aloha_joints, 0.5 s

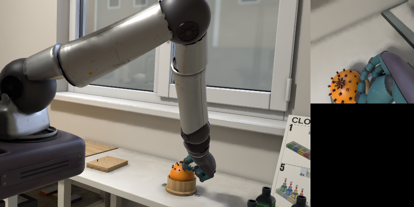R joints 68 65 45 105 58 -2 -52, 555 -138 72, 24 67 -70, 75 -58 -30, 0, tips 18 35 106, 20 54 107, 6 45 64, -10 42 58, -21 41 52. Torso joints 694. Base. Camera -366 -612 410, 82 56 -12, 56 -82 5
[1.180, 1.136, 0.792, 1.838, 1.016, -0.039, -0.900, 0.00, 0.018, 0.035, 0.106, 0.020, 0.054, 0.107, 0.006, 0.045, 0.064, -0.010, 0.042, 0.058, -0.021, 0.041, 0.052, 0.694, 0.000, 0.000, 0.000]

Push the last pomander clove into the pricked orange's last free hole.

[1.045, 0.892, 0.772, 1.962, 1.066, -0.111, -0.837, 0.03, 0.018, 0.034, 0.106, 0.018, 0.059, 0.108, 0.006, 0.044, 0.070, -0.010, 0.041, 0.062, -0.022, 0.040, 0.057, 0.694, 0.000, 0.000, 0.000]
